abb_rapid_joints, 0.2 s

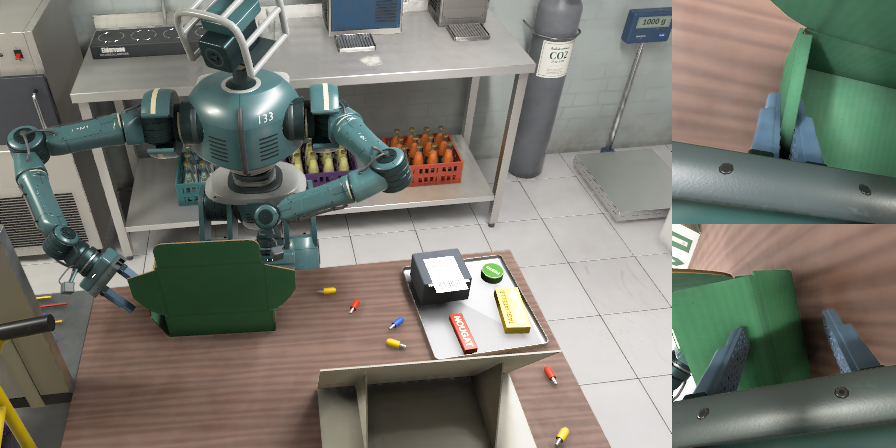R joints 100 73 -116 103 141 -40 5, 473 -244 76, 28 74 -61, 1 -64 -77, 68. L joints 96 26 -109 115 -125 74 -82, 475 67 42, 53 1 -85, 1 -100 0, 8. Torso joints 368. Base. Camera 1497 157 1132, -77 4 -64, 6 100 0
T_ROB_R: MoveAbsJ [99.6,73.0,-116.5,102.8,140.7,-40.4,5.1], vmax, fine, tool0;
T_ROB_R: g_MoveTo 68.3;
T_ROB_L: MoveAbsJ [96.2,26.5,-109.3,114.6,-124.8,74.4,-82.2], vmax, fine, tool0;
T_ROB_L: g_MoveTo 8.1;
Set_torso [368.2];
Set_base [0.0,0.0,0.0];

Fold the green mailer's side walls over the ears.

T_ROB_R: MoveAbsJ [100.3,70.0,-117.3,105.8,137.7,-34.6,10.8], vmax, fine, tool0;
T_ROB_R: g_MoveTo 63.3;
T_ROB_L: MoveAbsJ [95.3,26.3,-109.7,113.1,-123.6,73.3,-83.6], vmax, fine, tool0;
T_ROB_L: g_MoveTo 0.3;
Set_base [0.1,0.0,0.0];
